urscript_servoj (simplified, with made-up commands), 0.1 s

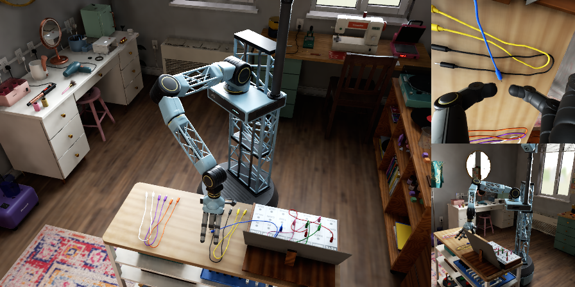R joints -4 78 57 97 92 -52 -124, 584 490 74, 10 9 -99, 71 69 13, 20, tips 0 -23 159, 30 125 157, 0 20 160, -30 124 157. Torso joints 612. Base. Camera 1189 1318 1410, -46 -62 -63, -80 60 0
servoj([-0.0755, 1.3539, 0.9990, 1.7002, 1.6115, -0.9048, -2.1712])
rq_move(221)
set_thumb([0.000, -0.023, 0.159])
set_index([0.030, 0.125, 0.157])
set_middle([0.000, 0.020, 0.160])
set_ring([-0.030, 0.124, 0.157])
set_torso([0.612])
set_base([0.000, 0.000, 0.0000])

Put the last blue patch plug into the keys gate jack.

servoj([-0.0731, 1.3606, 0.9909, 1.7010, 1.5952, -0.8907, -2.1904])
rq_move(222)
set_ring([-0.030, 0.125, 0.157])
